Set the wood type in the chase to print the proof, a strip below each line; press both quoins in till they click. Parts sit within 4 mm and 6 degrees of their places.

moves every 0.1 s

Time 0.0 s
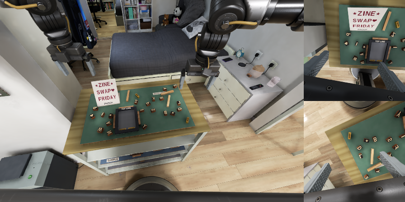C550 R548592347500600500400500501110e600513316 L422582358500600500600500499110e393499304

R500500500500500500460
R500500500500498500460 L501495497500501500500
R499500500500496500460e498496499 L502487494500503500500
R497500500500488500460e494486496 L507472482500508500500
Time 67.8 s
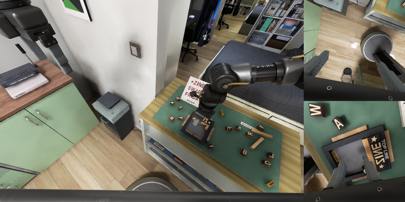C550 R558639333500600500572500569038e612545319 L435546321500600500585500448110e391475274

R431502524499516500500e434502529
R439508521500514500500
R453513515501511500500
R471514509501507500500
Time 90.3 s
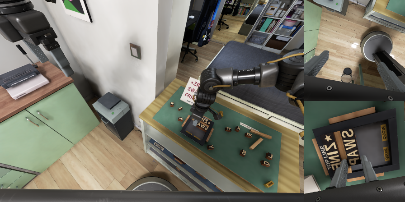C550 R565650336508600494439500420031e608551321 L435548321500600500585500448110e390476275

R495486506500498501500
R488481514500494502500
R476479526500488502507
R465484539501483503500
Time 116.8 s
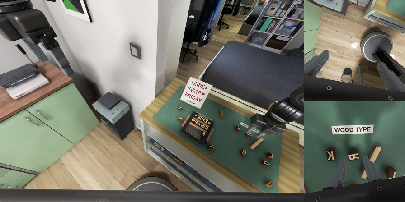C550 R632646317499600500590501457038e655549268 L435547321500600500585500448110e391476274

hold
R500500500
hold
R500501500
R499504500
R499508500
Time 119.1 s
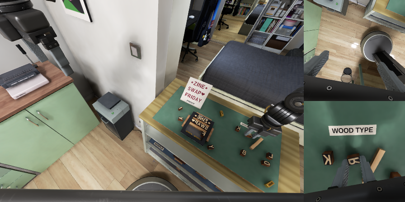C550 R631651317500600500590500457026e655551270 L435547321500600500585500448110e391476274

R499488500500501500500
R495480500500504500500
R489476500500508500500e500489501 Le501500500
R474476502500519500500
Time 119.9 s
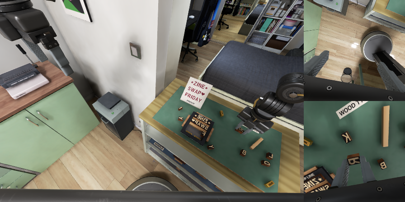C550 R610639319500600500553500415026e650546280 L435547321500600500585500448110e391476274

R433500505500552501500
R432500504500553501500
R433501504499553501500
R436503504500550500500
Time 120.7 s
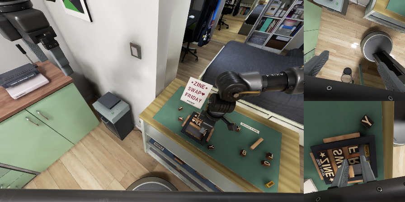C550 R567643321500600500442500419026e621550313 L435547321500600500585500448110e391476274

hold
R500500501
hold
hold
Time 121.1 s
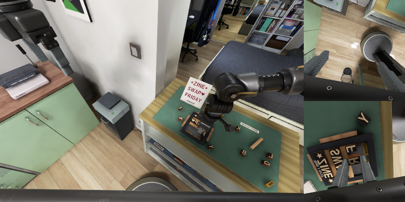C550 R565643322499600500440500420026e620550314 L435547321500600500585500448110e391476274

R501504500
R501508501
R501512501
R500512500
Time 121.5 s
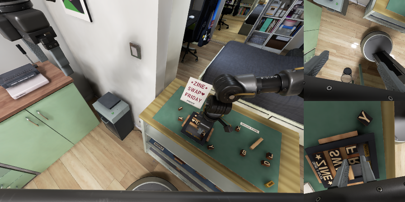C550 R566646322500600500440500420026e620552314 L435547321500600500585500448110e391476274

R501512500
R501509500
R502506500
R503503499
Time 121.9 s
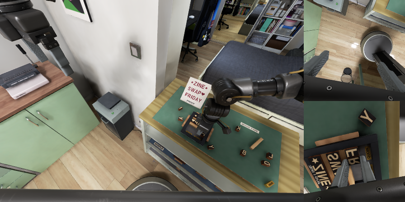C550 R566650322500600500440500420026e620555313 L435547321500600500585500448110e391476274

hold
hold
hold
R502500500500500500510
R502500500500500500505
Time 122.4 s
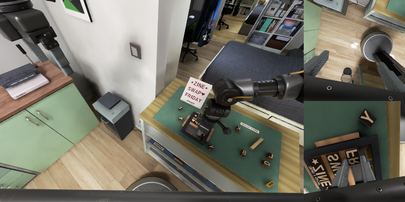C550 R566650322499600500440499420026e621555313 L435547321500600500585500448110e391476274

hold
hold
hold
R500500500
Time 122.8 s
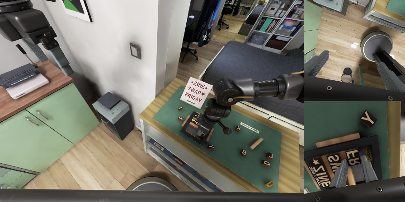C550 R567650322499600500440499420031e621555313 L435547321500600500585500448110e391476274

hold
R499495500
R498490503500501500500
R494482512500504500500
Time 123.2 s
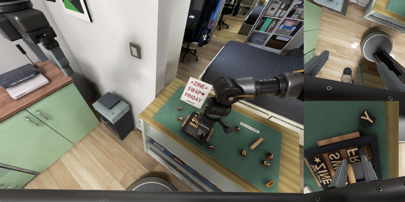C550 R566648323499600500439499421031e621554313 L435547321500600500585500448110e391476274

R488479523500506500507
R480480540500510500500
R473486554500514499500e463488522
R467493564500517499500e451489526
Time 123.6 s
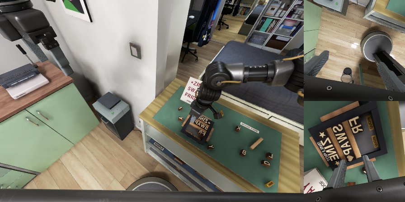C550 R558641340500600500427500431038e612549318 L435547321500600500585500448110e391476275

R466499565500517500500e446488525
R470507557500515500500
R476511547501512500500
R485515529501508500500
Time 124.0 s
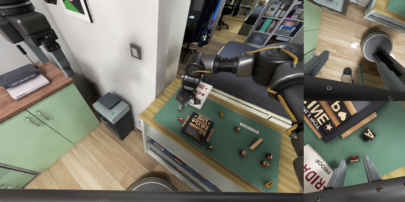C550 R547645361500600499416500446038e592549327 L435548321500600500585500448110e391476275

R493511517501504500500
R498507506
hold
hold
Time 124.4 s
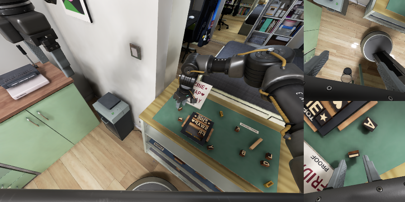C550 R545647363500600500415500448038e587552328 L435548321500600500585500448110e390476275

hold
R500504500
R500507500500501500500
R500511500
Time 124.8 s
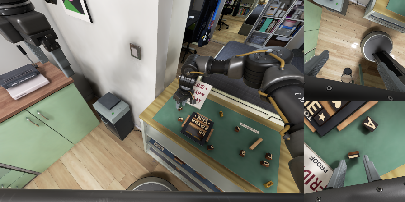C550 R545648363500600500414500448038e587553328 L435548321500600500585500448110e390476275

R500512500
R500510500
R500506500
hold
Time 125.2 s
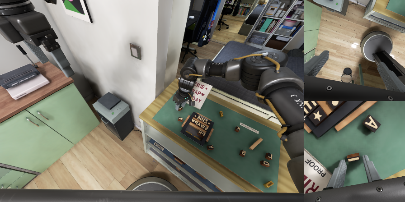C550 R545652363500600500414500449038e587555328 L435548321500600500585500448110e390476275

hold
hold
R500500500500500500476
hold
hold
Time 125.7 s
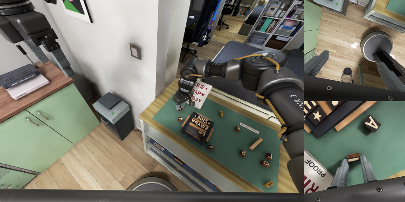C550 R545652363500600500414500449026e587555328 L435548321500600500585500448110e390476275

hold
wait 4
R500495500
R500490499
R501483498
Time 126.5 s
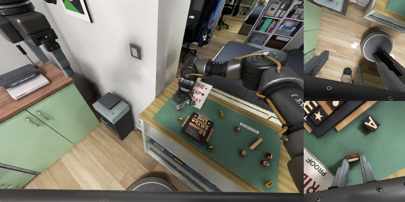C550 R545650363500600500414500449026e587554328 L435548321500600500585500448110e390476275

R502479495500498500500
R506478485500495500500
R512482473500492500500
R519488458500489500500e537488488
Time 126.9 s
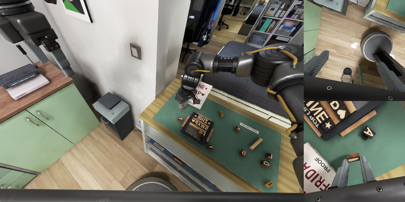C550 R548643358500600500417500444026e594549326 L435548321500600500585500448110e391476275

R523494447499486500500e542491485
R525499441499484500500e542495483
R525502441499484500500e539499482
R521504448499485500500e531501484 Le499498501
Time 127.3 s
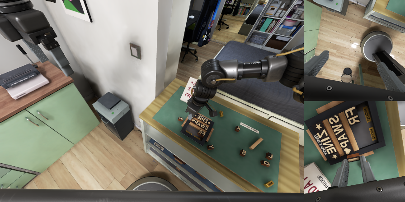C550 R557641336500600501430500428026e610546320 L435547321500600500585500448110e391476274

R516508460499489500500e521504489
R510507476499493500500e513505493
R506508487e507507496
R502505495500498500500e501503499
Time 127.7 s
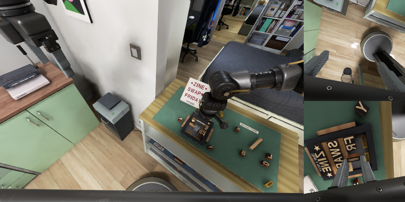C550 R562644325499600500439499421026e616549316 L435548321500600500585500448110e390476275

hold
R500500500500500500500
hold
hold
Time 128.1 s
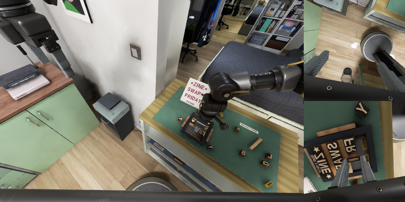C550 R562645324500600500439500421026e616549316 L435549321500600500585500448110e390477275

R500503501
R500507501500500499500
R500511500
R500513500
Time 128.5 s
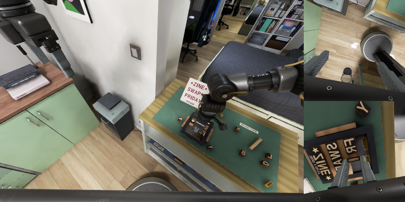C550 R562647325500600500439500421026e615551317 L435549321500600500585500448110e390477275

R500512500
R501510500
R503506500
R504503499
